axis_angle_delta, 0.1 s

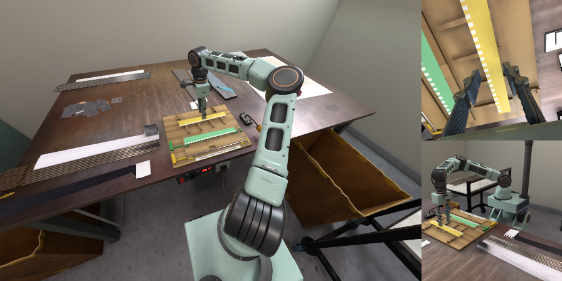R 599 -37 871, 0 -1 -100, 100 1 0, 48. Base. Head -18 50. Camera -7 111 1368, 61 -20 -77, -31 -95 0

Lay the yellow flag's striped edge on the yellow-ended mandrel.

position: 0.1 -0.3 -1.7
base: 0.0 0.0 0.0
